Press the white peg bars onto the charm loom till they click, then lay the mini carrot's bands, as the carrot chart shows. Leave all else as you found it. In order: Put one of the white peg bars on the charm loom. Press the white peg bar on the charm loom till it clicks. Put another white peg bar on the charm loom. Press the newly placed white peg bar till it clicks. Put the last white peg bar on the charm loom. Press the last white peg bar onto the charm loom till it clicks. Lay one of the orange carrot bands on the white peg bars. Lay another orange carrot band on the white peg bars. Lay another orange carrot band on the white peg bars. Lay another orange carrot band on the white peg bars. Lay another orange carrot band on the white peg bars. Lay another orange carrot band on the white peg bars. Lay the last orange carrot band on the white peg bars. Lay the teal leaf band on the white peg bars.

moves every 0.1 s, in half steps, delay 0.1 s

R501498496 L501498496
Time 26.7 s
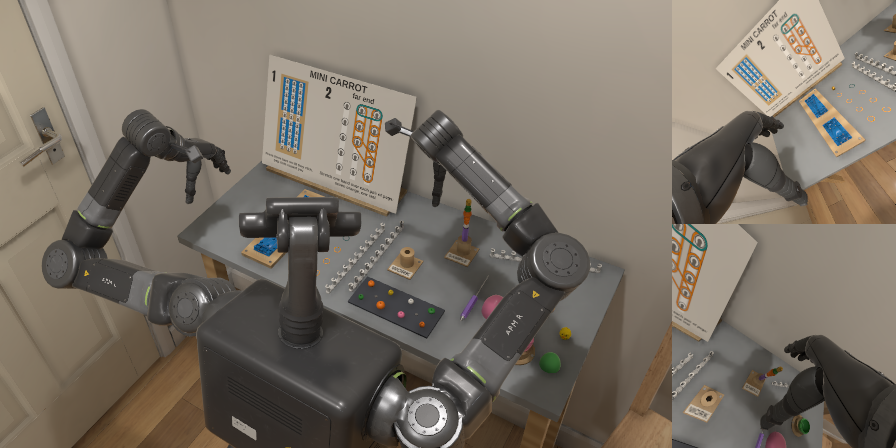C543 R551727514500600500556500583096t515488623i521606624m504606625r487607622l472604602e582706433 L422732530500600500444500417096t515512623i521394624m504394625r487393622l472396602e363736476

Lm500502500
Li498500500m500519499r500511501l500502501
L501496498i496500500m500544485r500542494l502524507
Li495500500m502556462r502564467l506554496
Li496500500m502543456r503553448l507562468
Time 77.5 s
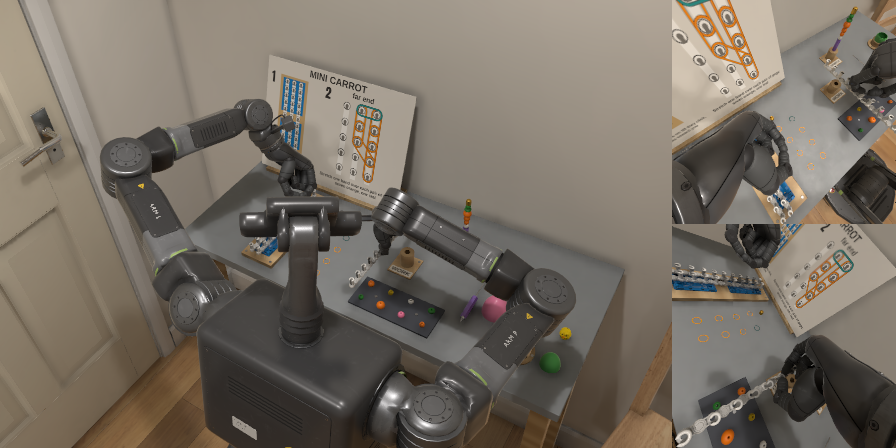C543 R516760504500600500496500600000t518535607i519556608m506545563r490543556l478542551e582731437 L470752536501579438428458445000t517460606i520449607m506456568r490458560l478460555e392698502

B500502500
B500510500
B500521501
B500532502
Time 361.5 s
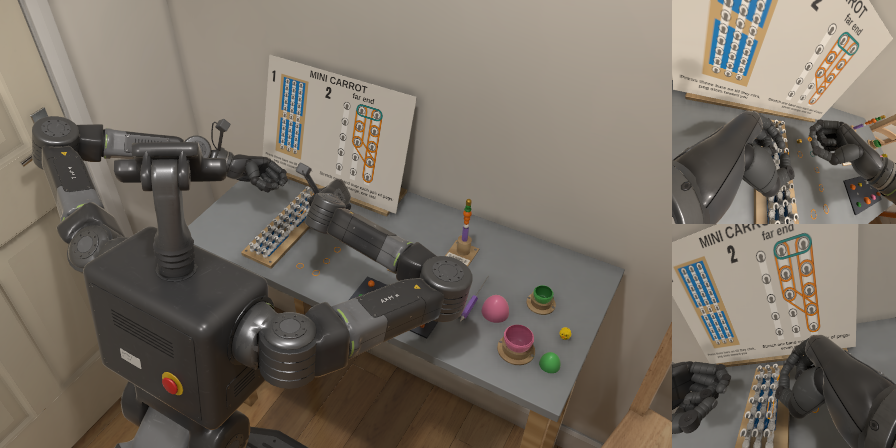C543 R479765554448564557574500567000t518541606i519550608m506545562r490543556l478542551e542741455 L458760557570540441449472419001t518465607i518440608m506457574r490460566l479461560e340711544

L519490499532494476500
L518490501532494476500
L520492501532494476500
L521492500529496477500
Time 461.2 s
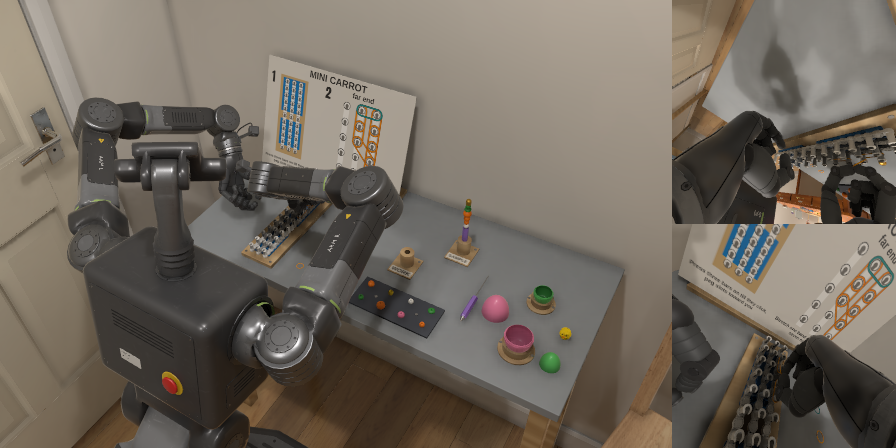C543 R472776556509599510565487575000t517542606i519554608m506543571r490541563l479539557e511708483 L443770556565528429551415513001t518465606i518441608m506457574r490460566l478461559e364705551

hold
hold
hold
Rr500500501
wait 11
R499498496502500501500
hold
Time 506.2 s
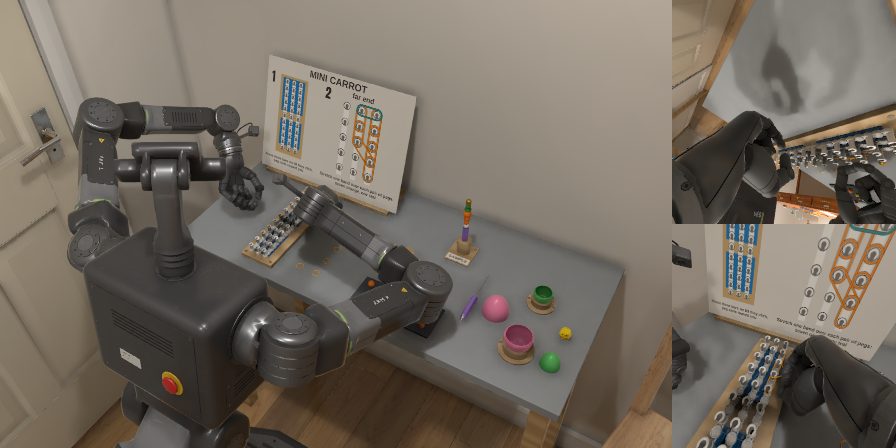C543 R474778554464588532555493583000t515544606i519553609m506545563r490543556l478541551e534751462 L443770556565528429551415513001t518465606i518441608m506457574r490460566l478461559e364705551

hold
R501498498502502501500
hold
R501498496
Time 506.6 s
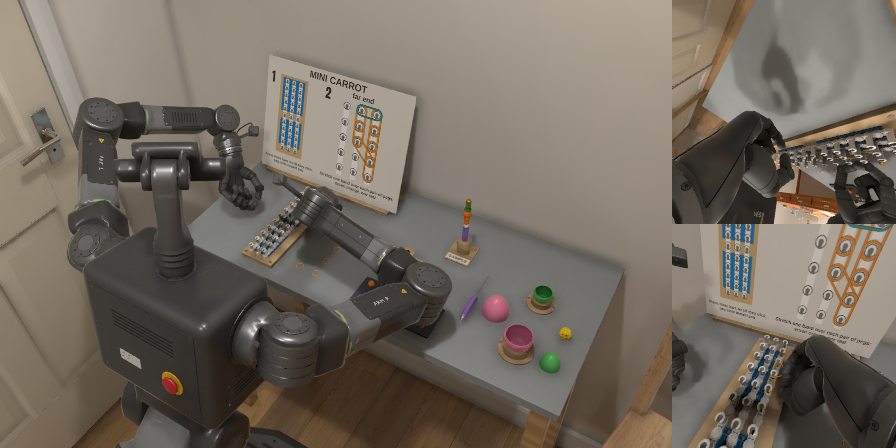C543 R474779554464587533557493582000t515544606i519553609m506545563r490543556l478541551e533752462 L443770556565528429551415513001t518465606i518441608m506457574r490460566l478461559e364705551

R501498496
hold
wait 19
R502498499
Rt503503498i501497497m500499502r500500501l500500501
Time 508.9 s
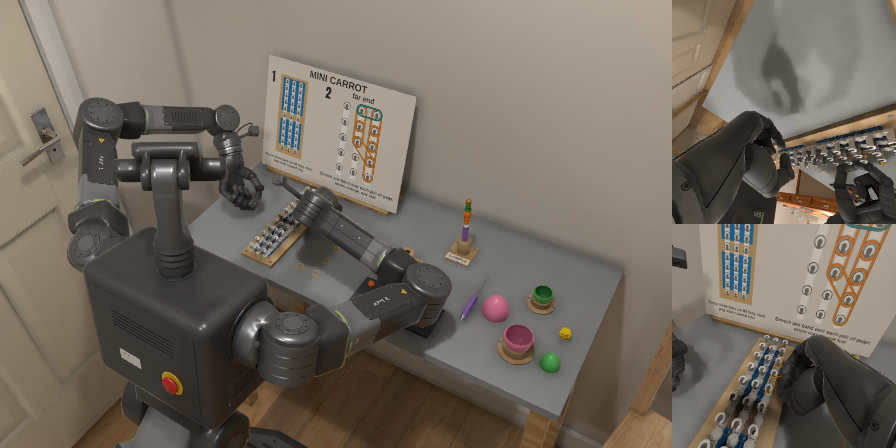C543 R474779554464587533558493581000t515544606i519553609m506545563r490543556l478541551e533752462 L443770556565528429551415513001t518465606i518441608m506457574r490460566l478461559e364705551

R502496501502502501500t503497499i500502498m500497504r500500504l501499503
R502496501t502492500i499506499m500499509r500499506l501498507
R502496501502504501500t502491501i499506500m500499506r500498508l501498504
R504496501t502492501i499507501m500500504
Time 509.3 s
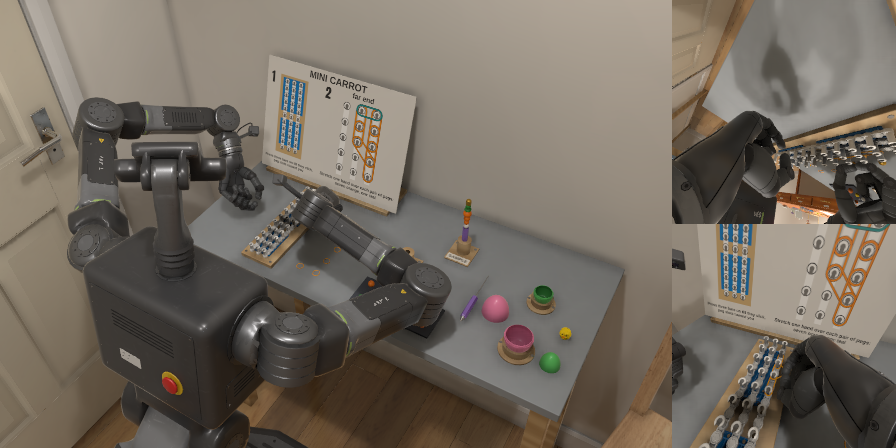C543 R474779554464587534558492581000t517539606i519556607m506543569r490542561l479540556e533753462 L443770556565528429551415513001t518465606i518441608m506457574r490460566l478461559e364705551

R504496501502502501500t501496501m500500502r500498503l500500502
R504498501504502501500t500499500m500500502r500500502
Ri500501500m500500502r500500501
R499498498t500501500i500499500m500500502l500500502
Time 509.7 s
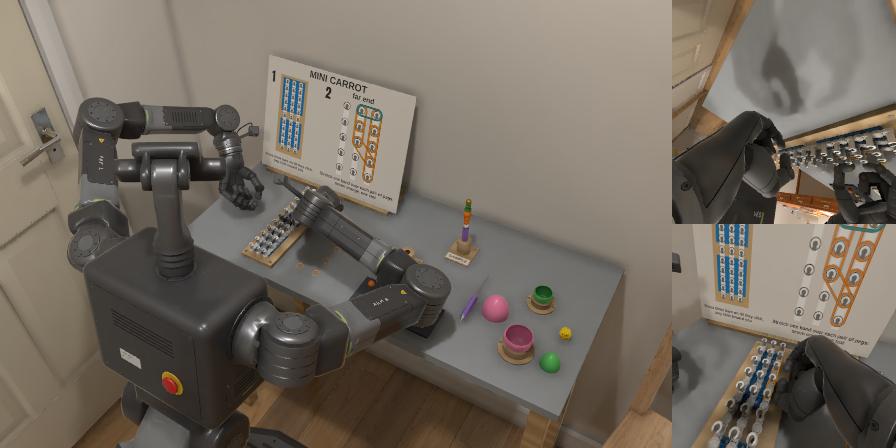C543 R475779555464586536560491580003t518534606i518561608m506543572r490540565l478539558e533753462 L443770556565528429551415513001t518465606i518441608m506457574r490460566l478461559e364705551

hold
Rm500501502l501500501
Ri500499500
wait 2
R501486498t500498500i500501500
R501474498
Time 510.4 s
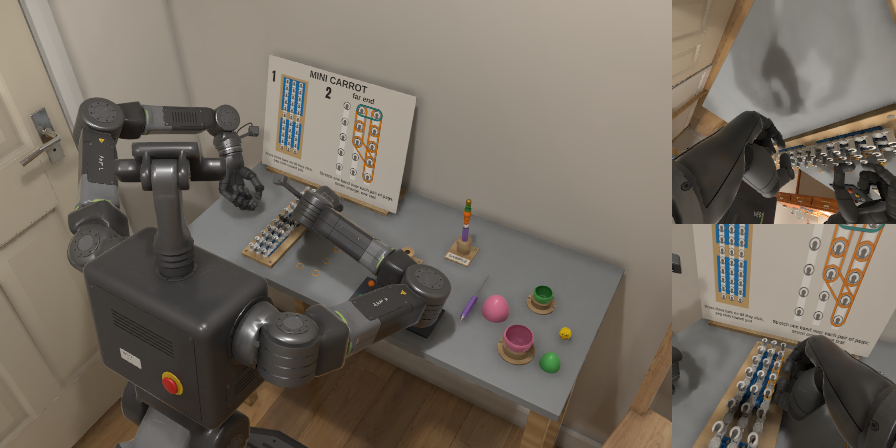C543 R475779555464586536560491580002t518535607i518560608m507544575r490541566l479539559e533753462 L443770556565528429551415513001t518465606i518441608m506457574r490460566l478461559e364705551

R501466498e504478507
R501470496499500498500
R505476491495496495500
R507480483493492490500
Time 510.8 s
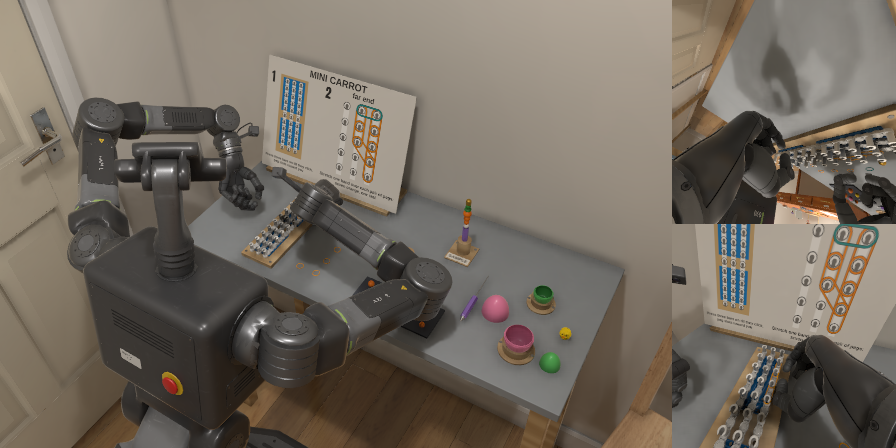C543 R475773555465587536560491580004t518533606i518561608m507544575r490541566l479539559e533750463 L443770556565528429551415513001t518465606i518441608m506457574r490460566l478461559e364705551

R513486477486486482500
R514490471484482477500
R517492467480480474500
R518492466479480471500
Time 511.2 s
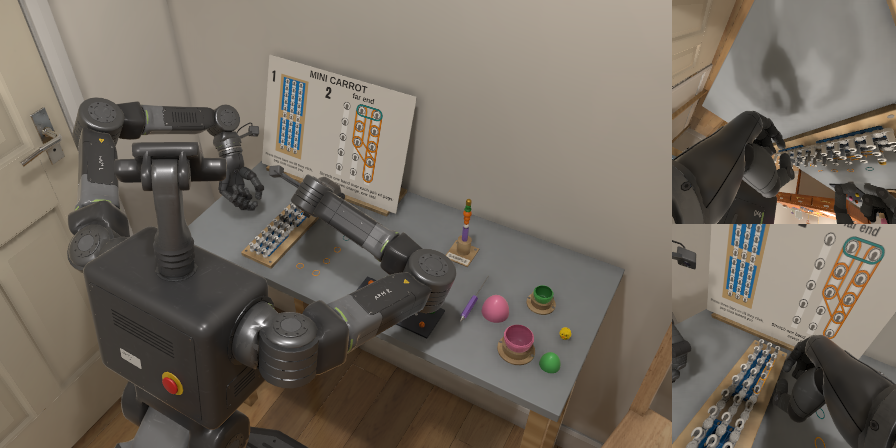C543 R477772550474593524550492586004t518533607i518561608m507544575r490541566l479539559e535744464 L443770556565528429551415513001t518465606i518441608m506457574r490460566l478461559e364705551

R516492465479480471500
R516494463479478471500e506458502
R519498460480476474500e510464493
R524504453484474475500e517474482
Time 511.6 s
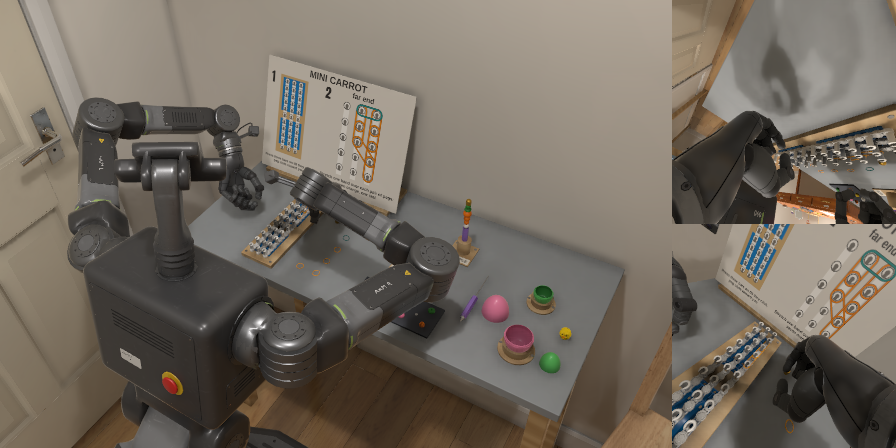C543 R481771542491599508536496593004t518533607i518561608m507544575r490541566l479539559e537737464 L443770556565528429551415513001t518465606i518441608m506457574r490460566l478461559e364705551

R531522440492470483500e534498453
R536534431498466491500
R535536435503468497500
R527528449502474499500
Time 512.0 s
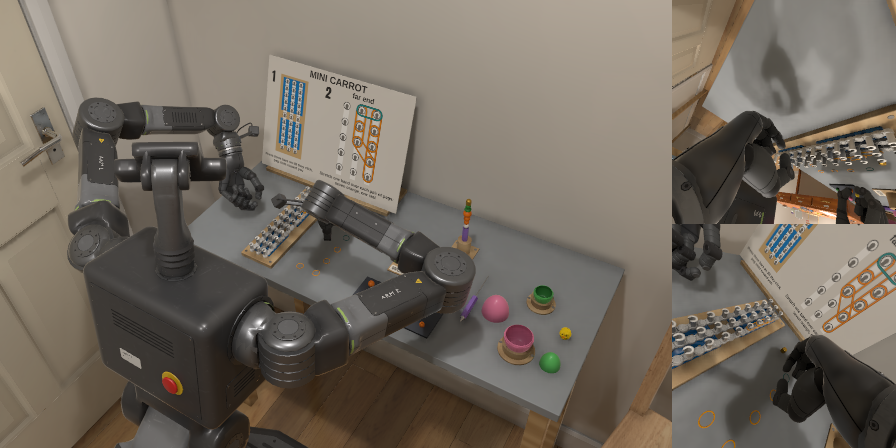C543 R488776531500600502515498599004t518533607i518561608m507544575r490541566l479539559e543735455 L443770556565528429551415513001t518465606i518441608m506457574r490460566l478461559e364705551

R514516471502486501500
hold
hold
hold
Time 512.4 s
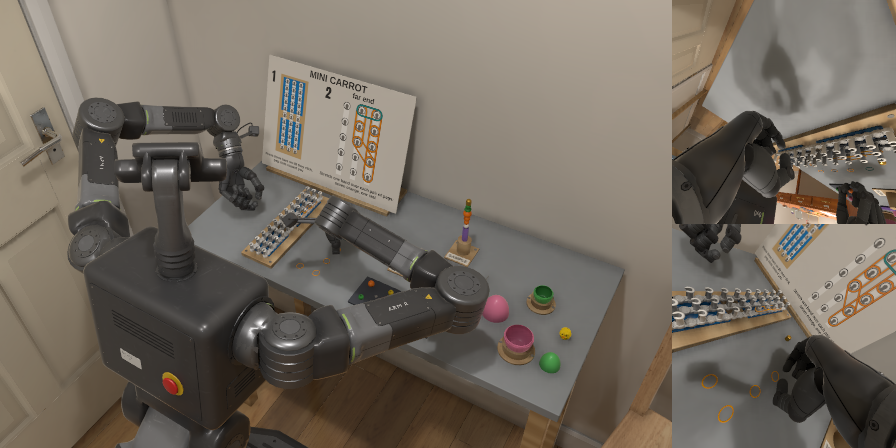C543 R491779526500600504506496600004t518533607i518561608m507544575r490541566l479539559e547737445 L443770556565528429551415513001t518465606i518441608m506457574r490460566l478461559e364705551

hold
hold
R501512498
R501526498
R499530496
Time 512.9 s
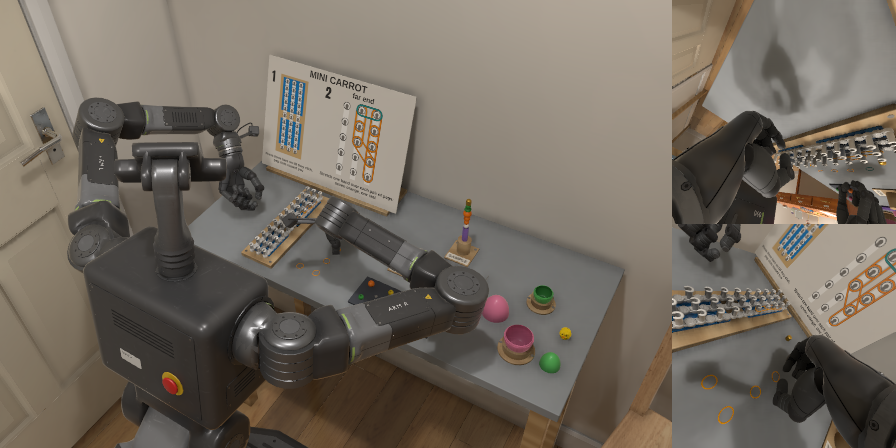C543 R491781526500600504507496600004t518533607i518561608m507544575r490541566l479539559e547738446 L443770556565528429551415513001t518465606i518441608m506457574r490460566l478461559e364705551

R499522496
R501514498
R501510498
R501508498
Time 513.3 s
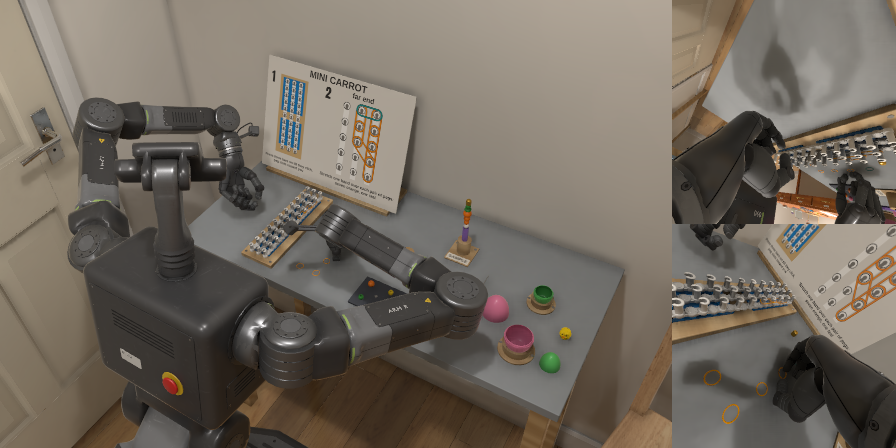C543 R490785526500600503507497600004t518533607i518561608m507544575r490541566l479539559e547741445 L443770556565528429551415513001t518465606i518441608m506457574r490460566l478461559e364705551

R501506498
R501504498
hold
hold
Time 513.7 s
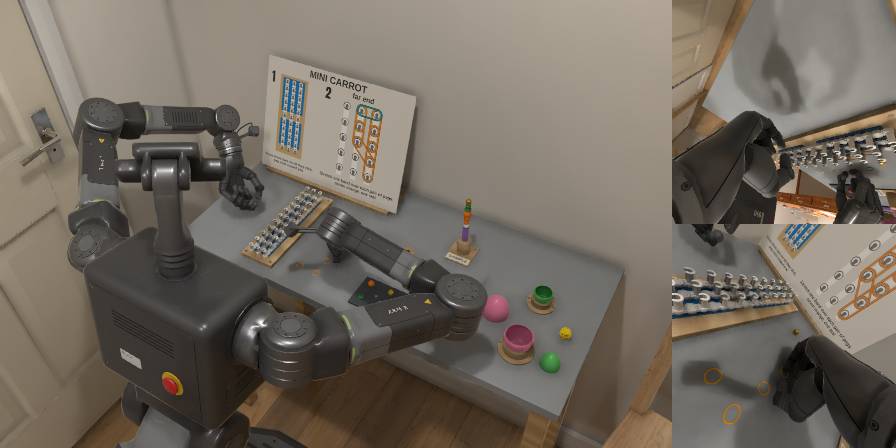C543 R491787526500600504507496600004t518533606i518560608m507544575r490541566l479539559e547742445 L443770556565528429551415513001t518465606i518441608m506457574r490460566l478461559e364705551

hold
hold
R501500498
R501502498
hold
hold
Ri499501500
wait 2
Rt500505500i501496500
hold
Ri501495500
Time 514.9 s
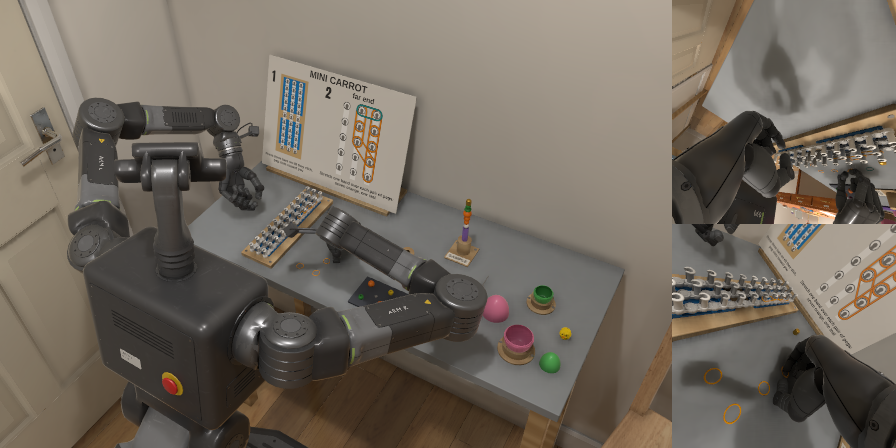C543 R490787526500600504506496600004t518534606i518560608m507544575r490541566l479539559e547742445 L443770556565528429551415513001t518465606i518441608m506457574r490460566l478461559e364705551

Ri500495500
Ri500495500
Rt500501500i500495500
Rt500502500i501495500
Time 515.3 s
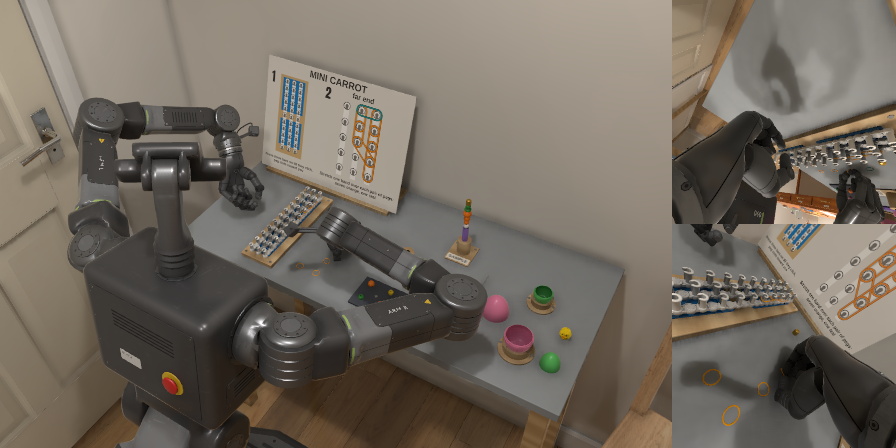C543 R491787526500600504507496600000t518538606i519556608m507544575r490541566l479539559e547742445 L443770556565528429551415513001t518465606i518441608m506457574r490460566l478461559e364705551

Rt500503500
Rt500504500i501495499
Rt500504500i499500500
Rt500504500
Rt500504500
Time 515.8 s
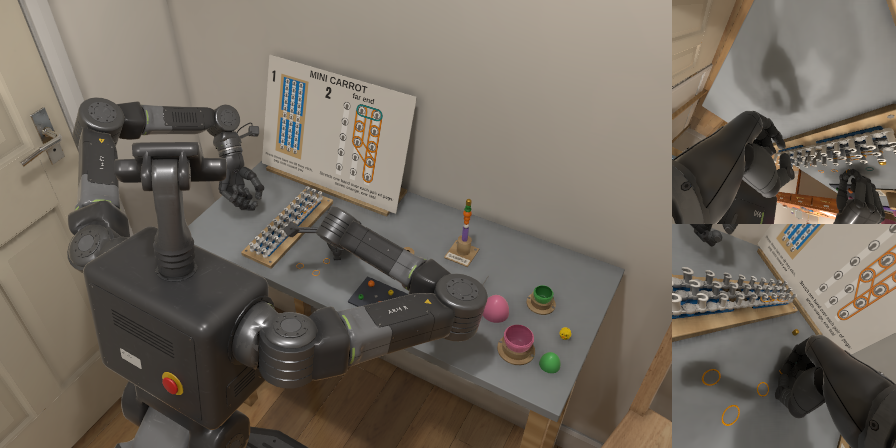C543 R491786526500600504507496600000t518541607i519553608m507544575r490541566l479539559e547742445 L443770556565528429551415513001t518465606i518441608m506457574r490460566l478461559e364705551

Rt500504500
Rt500502500i500499500
Rt500502498i501497498m500500499
Rt500504497i501494497m500500497r500500497l500500497
hold
Rm500500497l501500497
Rm500500497r500500497l501501498
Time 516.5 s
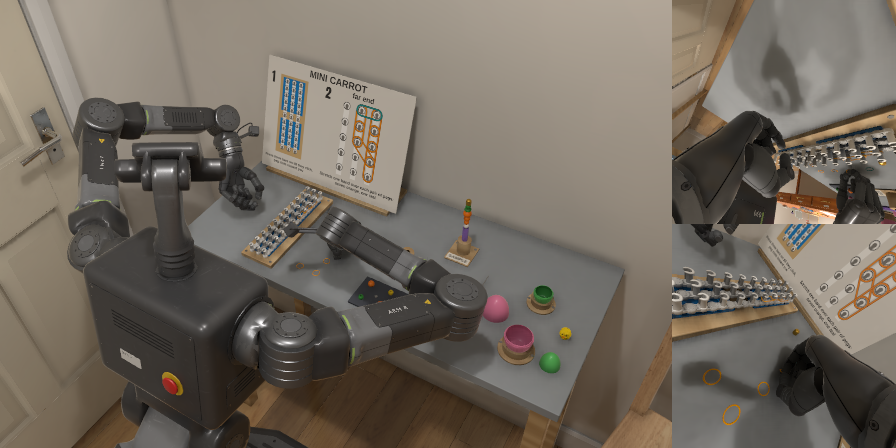C543 R491787526500600504507496600000t518544606i519554608m507544572r490540564l479539557e547742445 L443770556565528429551415513001t518465606i518441608m506457574r490460566l478461559e364705551

Rm500500497l501501498
Rm500500497r500500497l500500498
Rm500500497r500500497l500500498
Rm500500497l500500498
Rm500500497r500501497l500501498
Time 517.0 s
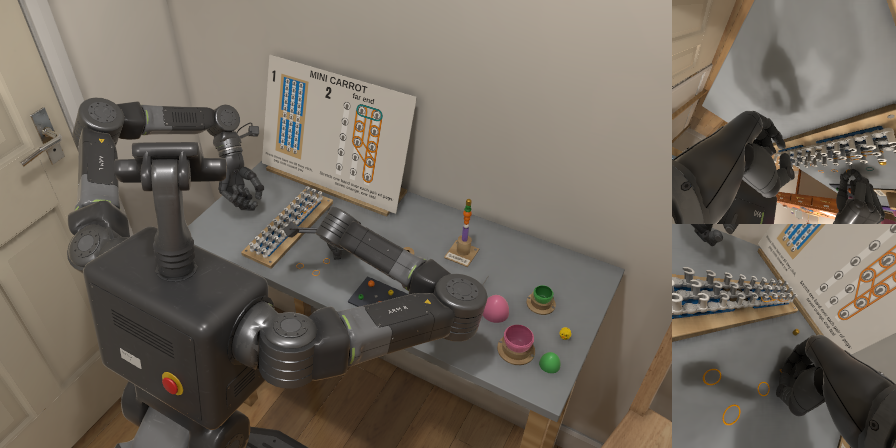C543 R491787526500600504507496600000t518544606i519554608m507544568r490540560l479540554e547742445 L443770556565528429551415513001t518465606i518441608m506457574r490460566l478461559e364705551

Rm500500497l500501498
Rm500500497r500501498
Rr500501499l500501499
Ri501495498m500501498
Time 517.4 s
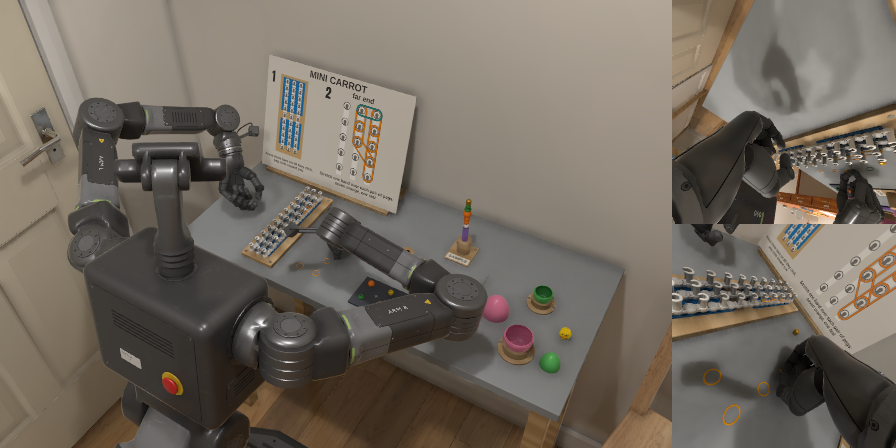C543 R491787526500600504507496600000t518544606i519554608m507544564r490541557l478541551e547742445 L443770556565528429551415513001t518465606i518441608m506457574r490460566l478461559e364705551

R499496496t501503498i501496498m500501500r500501500
R499490496m500500501l501500501
R499482498t500502499i500497499m500499503r500500502l501499502
R501474498m500499503
R501464498m500499503r500499503l500499502e503474503
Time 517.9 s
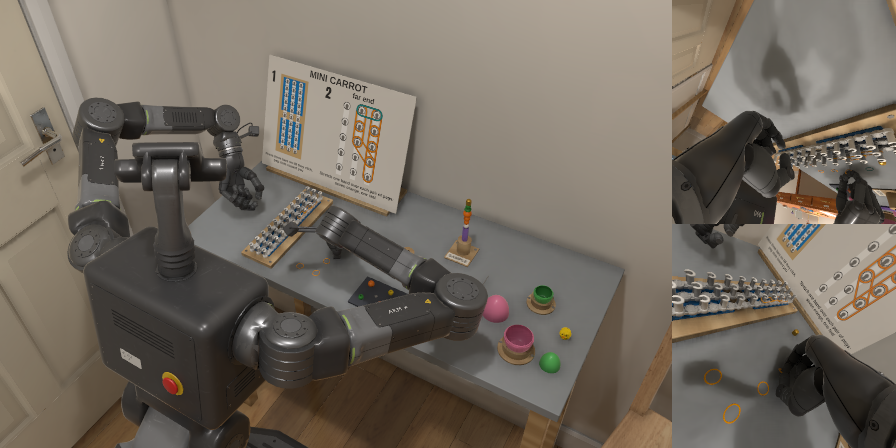C543 R490785526500600503507497600000t518543606i519553608m507544564r490542557l479541552e547741445 L443770556565528429551415513001t518465606i518441608m506457574r490460566l478461559e364705551

R501456498t500502499m500500503l500499502
R501452498
R499454498r500500501l500500502
R499470498i500498499m499500501r500500501
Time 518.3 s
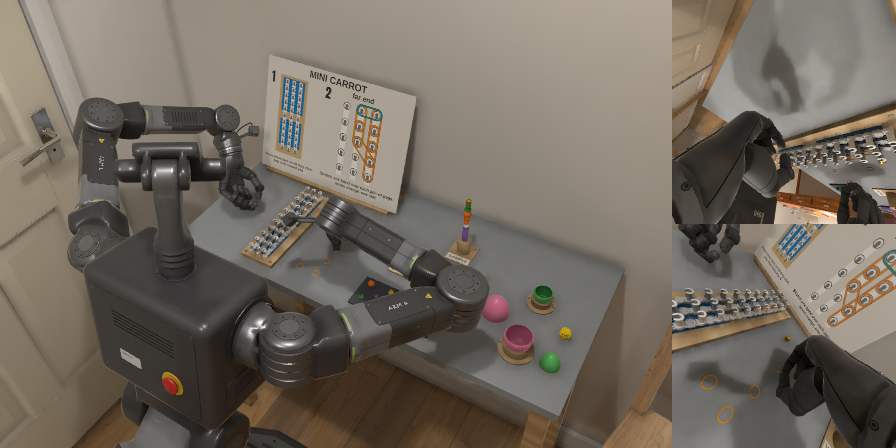C543 R491778526500600504507496600000t518543607i519553608m507544568r490541560l478540554e548736446 L443770556565528429551415513001t518465606i518441608m506457574r490460566l478461559e364705551

Rm499500501
Rr500500501
Rm500500501l501499500
R501498498
hold
Rm500500501
hold
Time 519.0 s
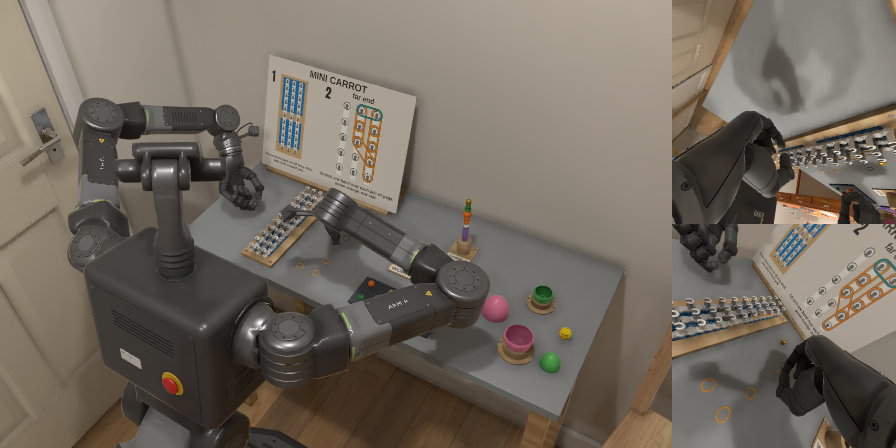C543 R490774526500600504507496600000t518543607i519554608m506543570r490541562l479539556e548734446 L443770556565528429551415513001t518465606i518441608m506457574r490460566l478461559e364705551

hold
R491498518
R479496540
R465494565498500499500l500500501
R457494579
R452494592498500499500e442490588
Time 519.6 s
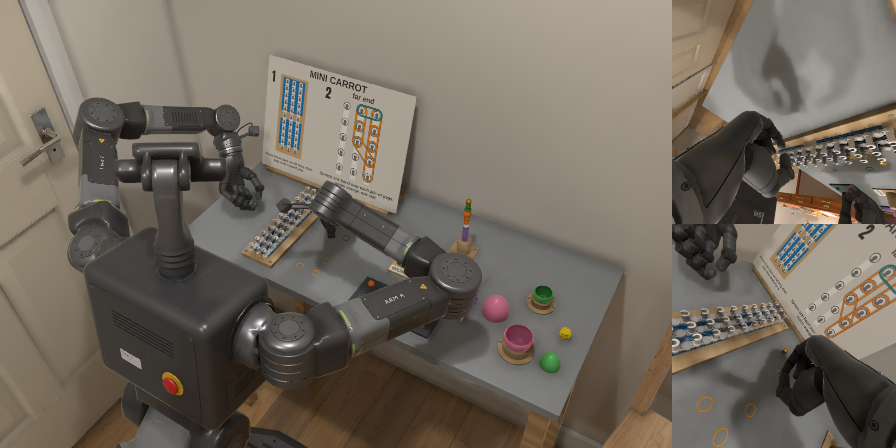C543 R487774533500600503507497600000t518543607i519554608m506543570r490541562l479539556e544735453 L443770556565528429551415513001t518465606i518441608m506457574r490460566l478461559e364705551

R449494596498500499500e435488586
R451492594e430490580
R453492589500500500500e429494570
R461494574500500500500e436496557
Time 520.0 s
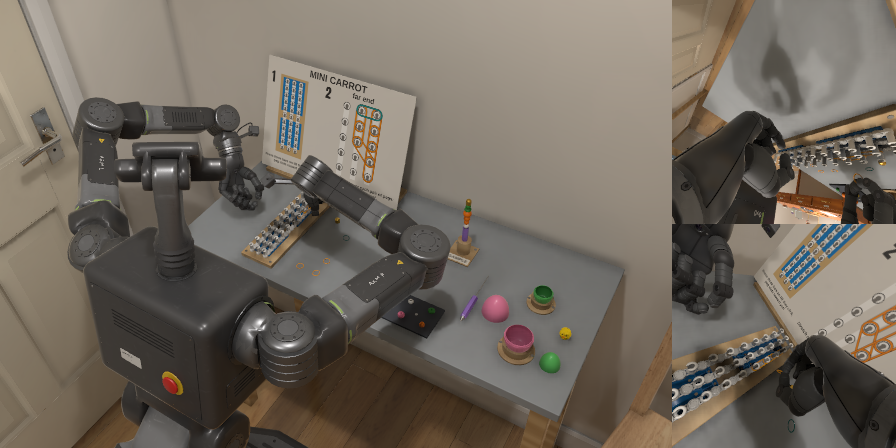C543 R477773552500600501507499600000t518543607i519554608m506543570r490541562l479539557e531732470 L443770556565528429551415513001t518465606i518441608m506457574r490460566l478461559e363705551

R470494554e451496540
R484496529e473498522
R495496509502500501500
hold
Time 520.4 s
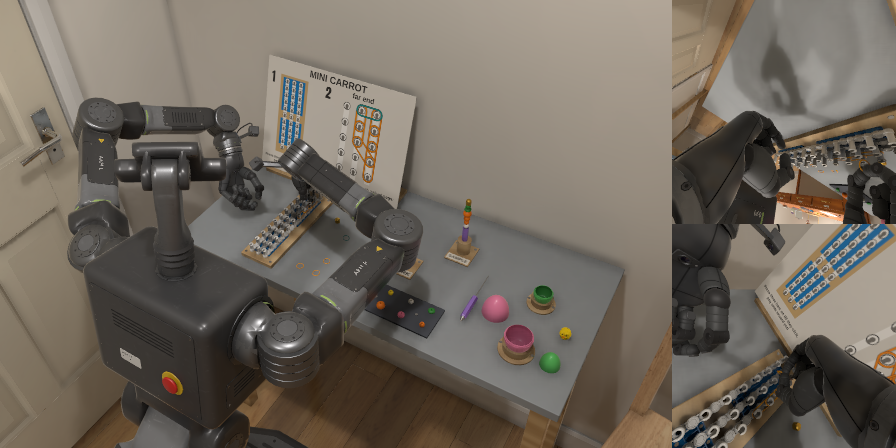C543 R471773564500600500506500600000t518543607i519554608m506543570r490541562l479539557e521731479 L443770556565528429551415513001t518465606i518441608m506457574r490460566l478461559e364705551

hold
hold
hold
R501504498t500501499
R501510496m500500501r500500501
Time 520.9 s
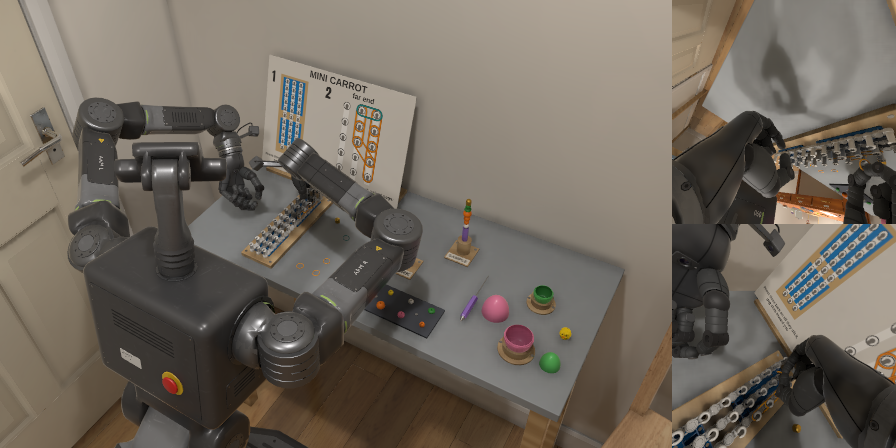C543 R471772564500600500506500600000t518543607i519554608m506543570r490541562l479539557e521731479 L443770556565528429551415513001t518465606i518441608m506457574r490460566l478461559e363705551

R501514496
R501512496
R499508496m500500501
R500504492l500500501
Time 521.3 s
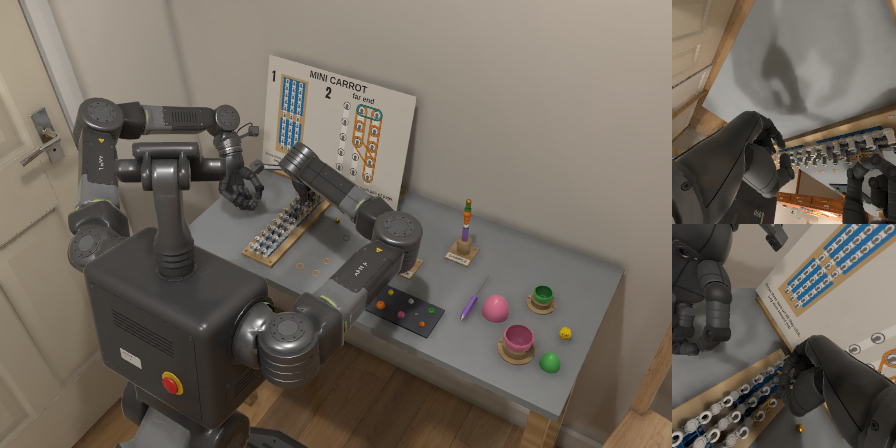C543 R471775564500600500506500600000t518542607i519554608m506543570r490541563l479539557e521733479 L443770556565528429551415513001t518465606i518441608m506457574r490460566l478461559e363705551

R499500489i500499499r500499501
R500500485m500500501
R500498485
R501498488
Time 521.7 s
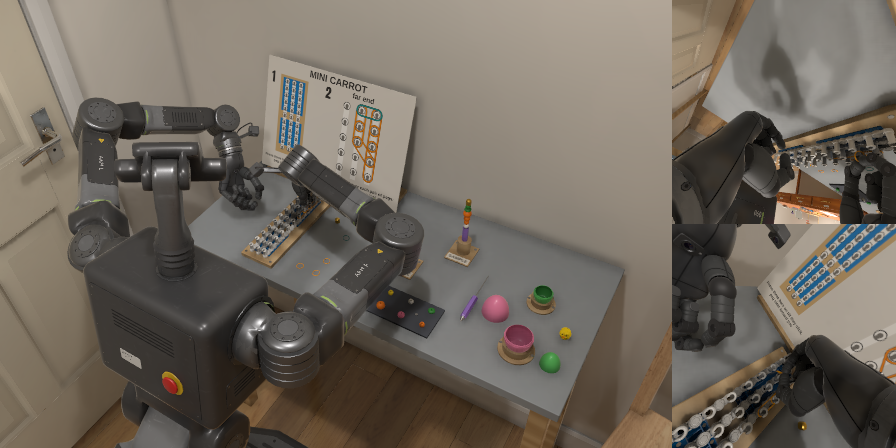C543 R470776562500600500506500600000t518542607i519554608m506543571r490540564l478539558e522734478 L443770556565528429551415513001t518465606i518441608m506457574r490460566l478461559e363705551

R501498490
R501498490
R501498488500498500500
R501496490
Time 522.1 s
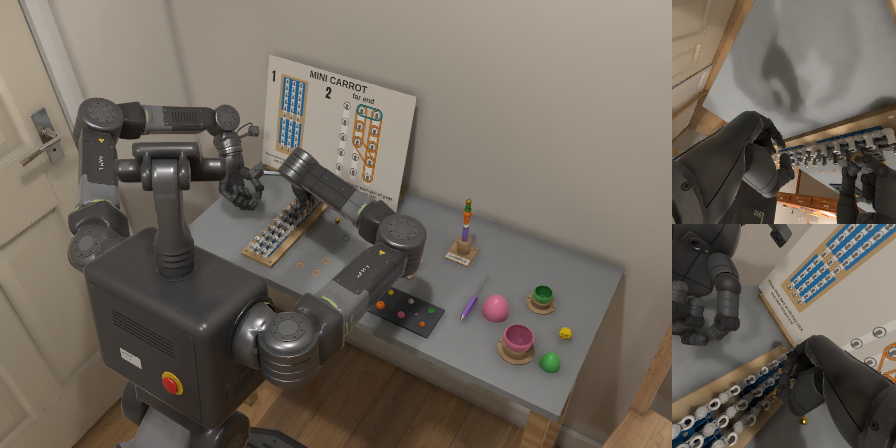C543 R471776561500600500506500600000t518542607i519554608m506543572r490540564l478539558e523734477 L443770556565528429551415513001t518465606i518441608m506457574r490460566l478461559e363705551

R501496490500496500500
R500496492
R501498490500496500500
hold
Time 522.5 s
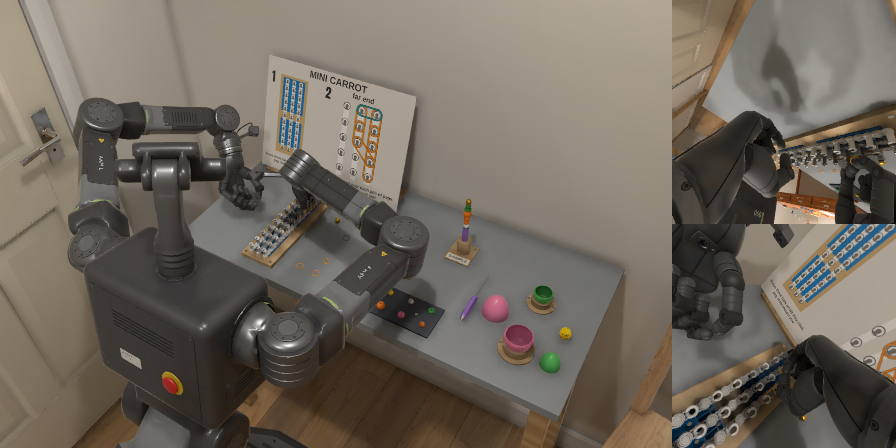C543 R471776559500600500504500600000t518543607i519554608m506543572r490540564l478539558e524734477 L443770556565528429551415513001t518465606i518441608m506457574r490460566l478461559e363705551

R502498492
hold
hold
hold
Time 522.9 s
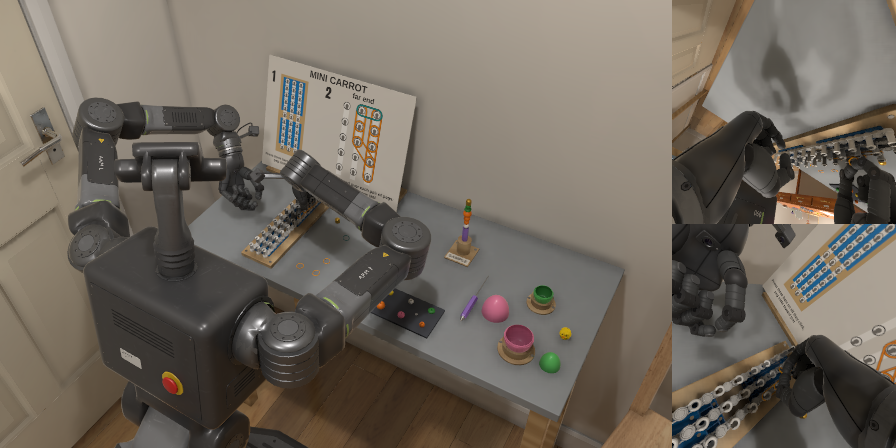C543 R471776558500600500503500600000t518543607i519554608m506543572r490540564l478539558e525734476 L443770556565528429551415513001t518465606i518441608m506457574r490460566l478461559e363705551

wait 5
R499492502i500497499
R498488506t500502499
R499488510500502500500m500501499r500501499l501500499
R501492513
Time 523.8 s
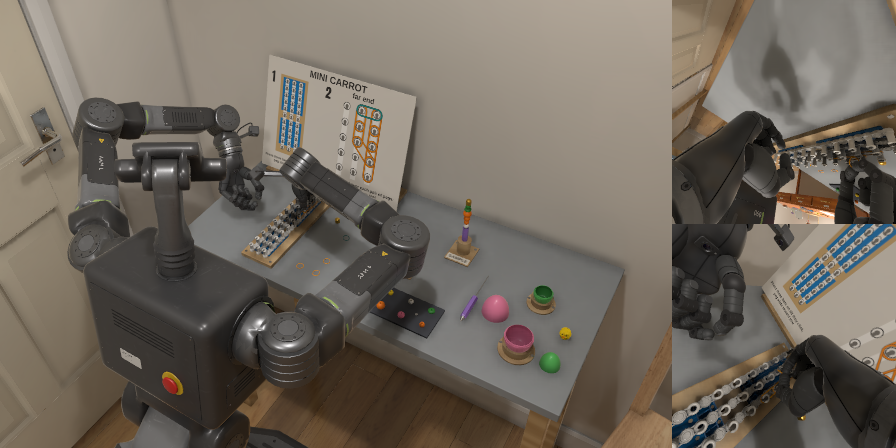C543 R471775559500600500503500600000t518542607i519553608m506543572r490540564l478539558e524734476 L443770556565528429551415513001t518465606i518441608m506457574r490460566l478461559e363705551

R500494515500504500500
R500496516
R500496516502502501500
R500496515502502501500
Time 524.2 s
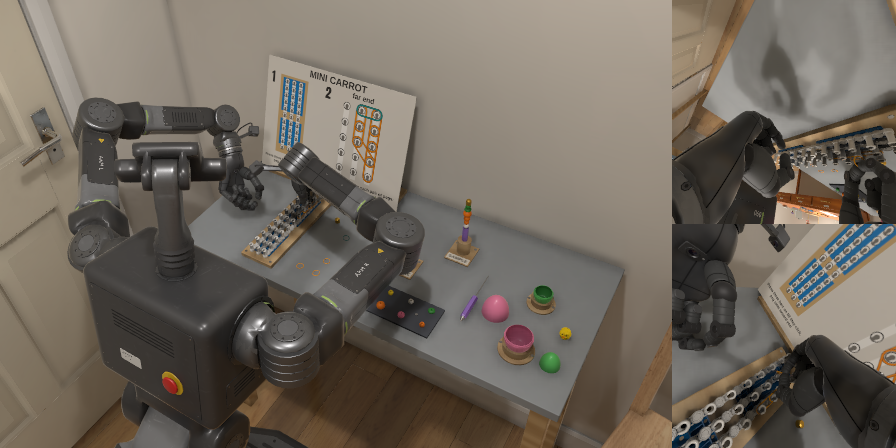C543 R471774563500600500506500600000t518542607i519553608m507544571r491541563l479539557e522733478 L443770556565528429551415513001t518465606i518441608m506457574r490460566l478461559e363705551

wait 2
R501498498
hold
R501498498
hold
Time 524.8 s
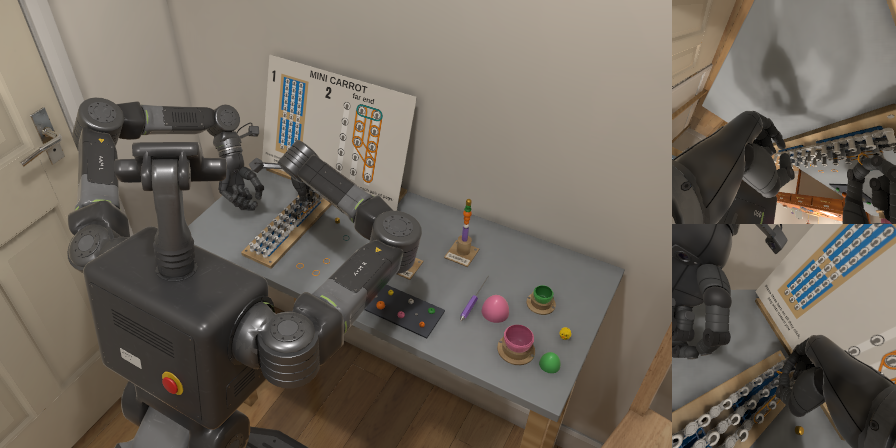C543 R470774564500600500506500600000t518542607i519553608m507544571r491541563l479539557e521733479 L443770556565528429551415513001t518465606i518441608m506457574r490460566l478461559e363705551

hold
R504502495
R504506493
R504508493
R502506494
R500504492
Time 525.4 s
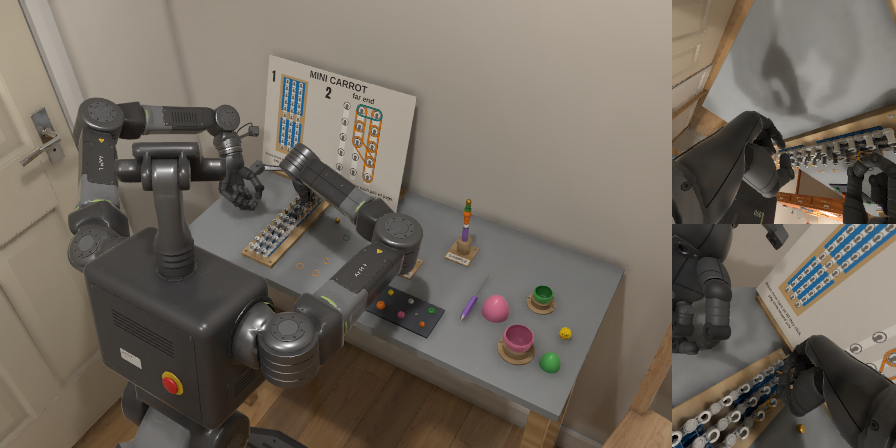C543 R471776564500600500506500600000t518542607i519553608m507544571r491541563l479539557e521734479 L443770556565528429551415513001t518465606i518441608m506457574r490460566l478461559e363705551

R499500489
R499498487
R500498485
R501498488
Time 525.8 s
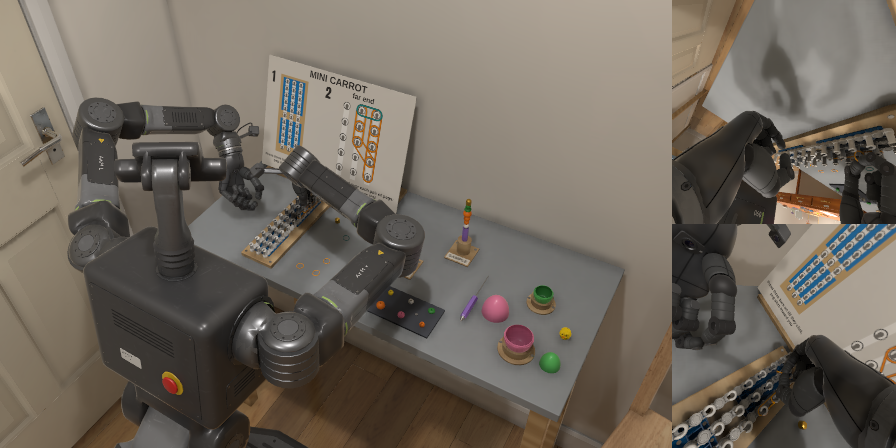C543 R471776562500600500506500600000t518542607i519553608m507544571r491541563l479539557e522734478 L443770556565528429551415513001t518465606i518441608m506457574r490460566l478461559e363705551

R501498488
R499496489
R499496487500498500500
R501496490
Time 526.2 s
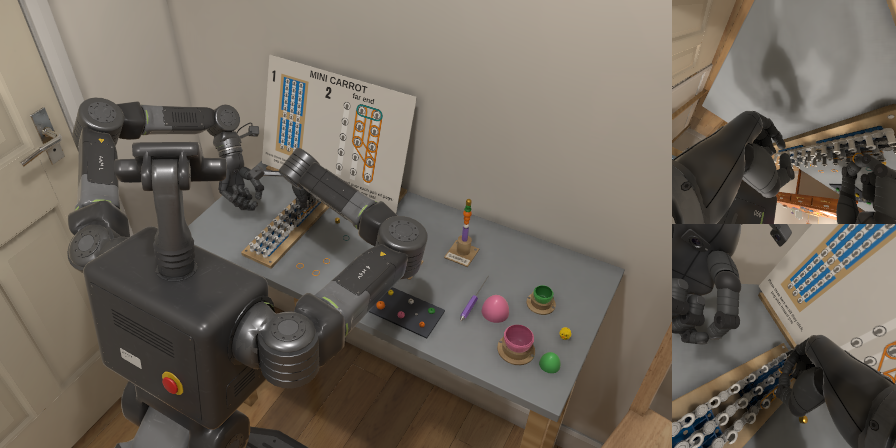C543 R471776560500600500506500600000t518542607i519553608m507544571r491541563l479539557e523735477 L443770556565528429551415513001t518465606i518441608m506457574r490460566l478461559e363705551

R501498488500496500500
R501498490500496500500
R501498490500496500500e505494495
R500496492
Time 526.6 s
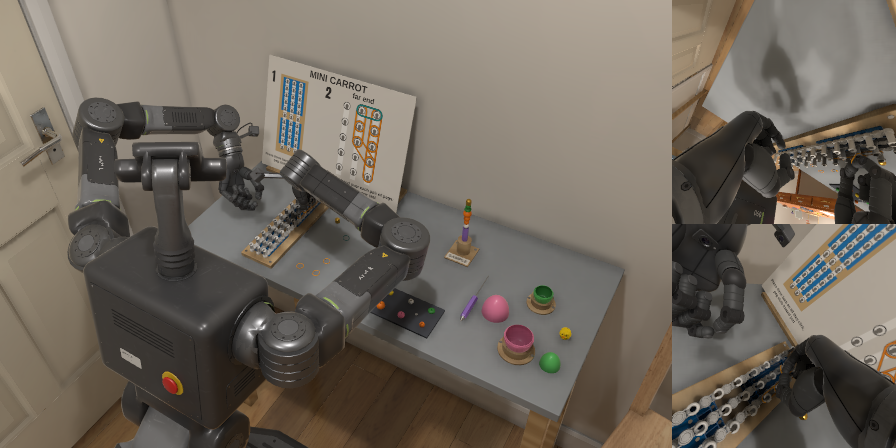C543 R471776559500600500504500600000t518542607i519554608m507544571r491541563l479539557e524735476 L443770556565528429551415513001t518465606i518441608m506457574r490460566l478461559e363705551

R500496494500498500500
hold
R501498496
hold
hold
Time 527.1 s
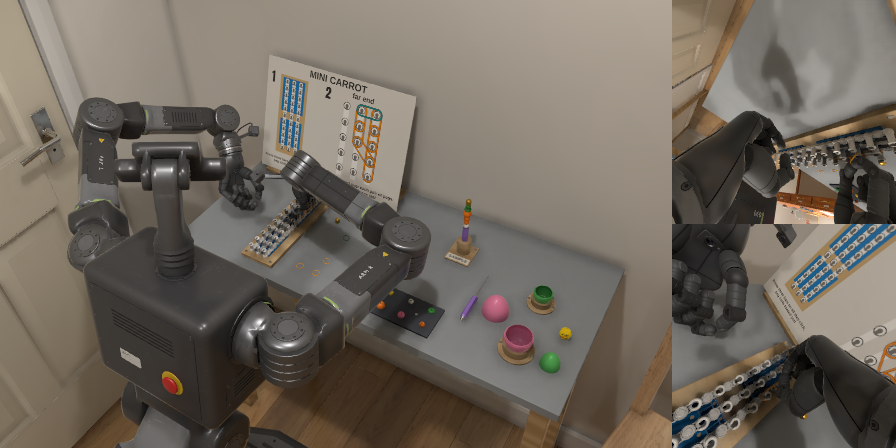C543 R471776558500600500503500600000t518542607i519554608m507544571r491541563l479539557e525734476 L443770556565528429551415513001t518465606i518441608m506457574r490460566l478461559e363705551

hold
R501496496506500500500
R501496496513500499500i500498499
R502498494516500500500
R500496494518500501500
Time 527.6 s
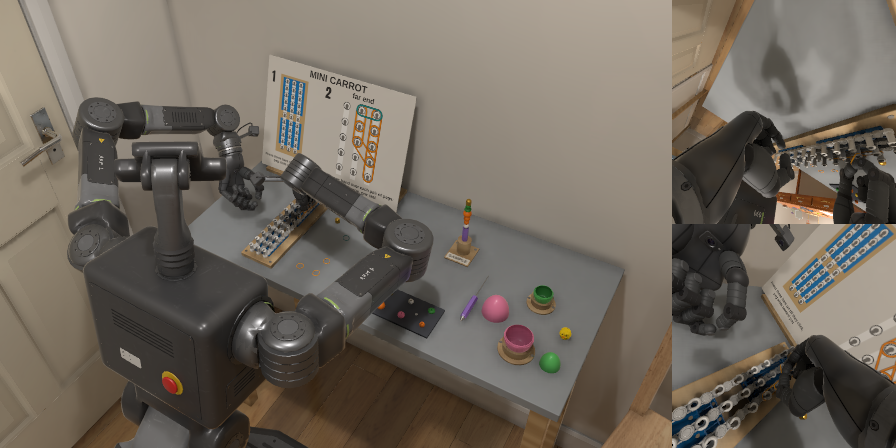C543 R471776558500600505503495600000t518542607i519554608m507544571r491541563l479539557e526734475 L443770556565528429551415513001t518465606i518441608m506457574r490460566l478461559e364705551

R502498494519500499500m500500501r499500501
R499498496516500500500l500500501
R501498496510500501500t500501499
hold
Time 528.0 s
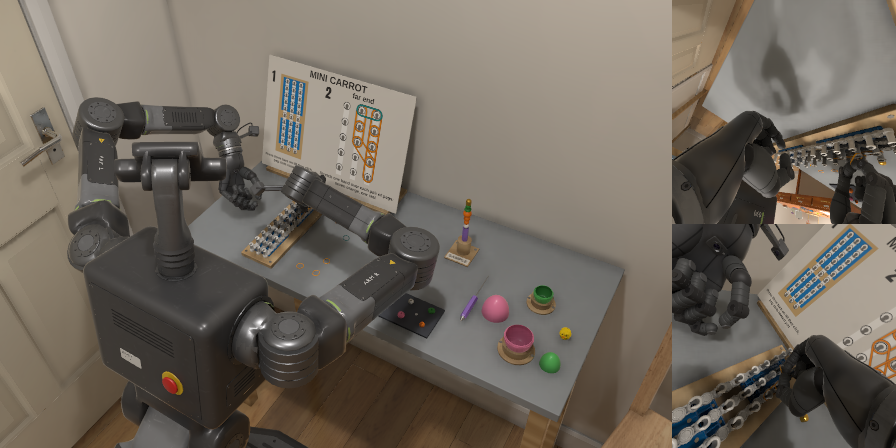C543 R471776558500599516503484599000t517542607i519554609m507544571r490541563l479539557e529737472 L443770556565528429551415513001t518465606i518441608m506457574r490460566l478461559e364705551

hold
hold
hold
Rm500500501
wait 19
R499496496500498500500t500502499
R500496494498496499500m500500499
R500496492498496499500r500500499l500500499
